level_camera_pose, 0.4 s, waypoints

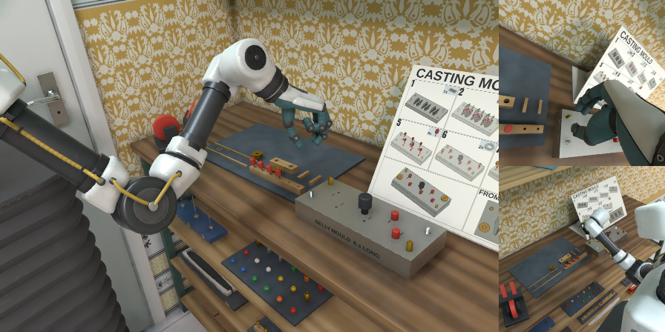R 85 368 758, 8 100 -3, 96 -7 29, 22, tips 15 28 124, 23 65 126, 7 66 126, -10 40 66, -22 39 60. Base. Camera 522, -5 48 87, 99 10 0
R521592440508600497596493529022t500500500i500500500m500500500r500500500l500500500 B500500500

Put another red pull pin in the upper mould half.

R507600455508600502588492548022i500499500l500500499 B501500500
